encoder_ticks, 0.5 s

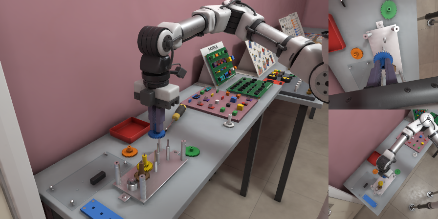R joints 3 108 -89 112 -72 85 -1, 499 370 937, 0 -1 -100, -94 -33 0, 10. Torso joints 590. Base. Camera 12 692 1275, 73 -52 -44, -58 -82 1
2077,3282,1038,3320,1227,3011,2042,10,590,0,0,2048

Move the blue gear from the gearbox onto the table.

2237,3249,1026,3333,1191,3011,1894,0,590,0,0,2048
